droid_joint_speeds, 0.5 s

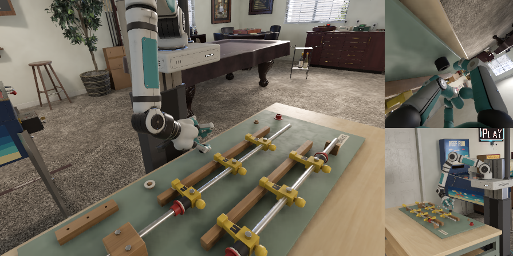R joints 46 60 101 36 67 -166, 404 -160 58, 0 79 -61, 0 61 79, 39, tips 0 28 100, 27 -9 146, 16 22 109, -16 22 108, -27 -9 147. Torso joints 771. Base. Camera 865 -600 452, -67 58 -47, 67 74 -6

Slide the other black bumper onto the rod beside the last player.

[0.00, 0.09, -0.06, 0.01, -0.03, -0.02, 0.75, 0.000, 0.000, -0.002, 0.000, 0.000, 0.000, 0.000, 0.000, 0.000, 0.000, 0.000, 0.000, 0.000, 0.000, 0.000, 0.000, 0.000, 0.000, 0.000]
